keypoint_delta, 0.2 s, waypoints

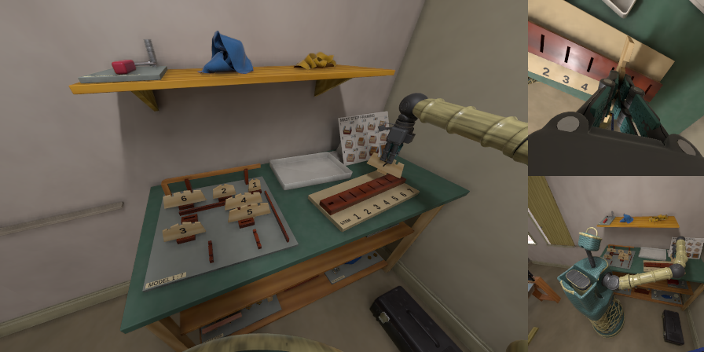R 566 403 701, -1 100 0, 83 0 56, 6. Base. Head 1 36. Camera 1485, 0 58 81, 100 0 0

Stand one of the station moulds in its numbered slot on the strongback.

R552503514506500507498499499 B500500500 E500500
